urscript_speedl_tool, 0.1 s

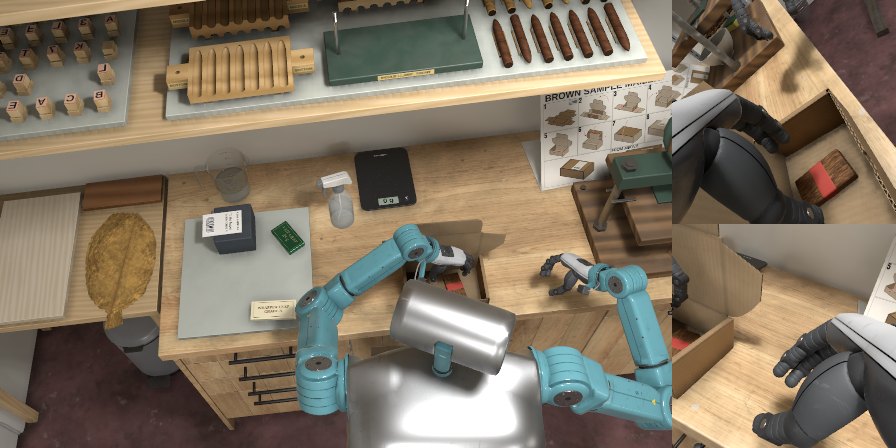R 420 1545 770, -50 87 -8, -15 0 99, 40, tips 15 20 124, 21 74 126, 4 75 125. L 172 1562 811, 0 100 1, -97 0 -24, 68, tips 15 -6 125, 21 -88 126, 4 -88 125. Base. Camera 1676, -7 84 53, 100 8 0

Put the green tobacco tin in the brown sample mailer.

speedl(in_tool([0.000, 0.000, 0.000, 0.00, 0.00, 0.00]), a=5) # right
rq_move(149) # right
set_thumb([0.000, 0.000, 0.000]) # right
set_index([0.000, 0.000, 0.000]) # right
set_middle([0.000, 0.000, 0.000]) # right
speedl(in_tool([-0.029, 0.230, -0.027, 0.01, 0.02, -0.19]), a=5) # left
rq_move(52) # left
set_thumb([0.000, 0.000, 0.000]) # left
set_index([0.000, 0.000, 0.000]) # left
set_middle([0.000, 0.000, 0.000]) # left
set_base([0.000, 0.000, 0.00])
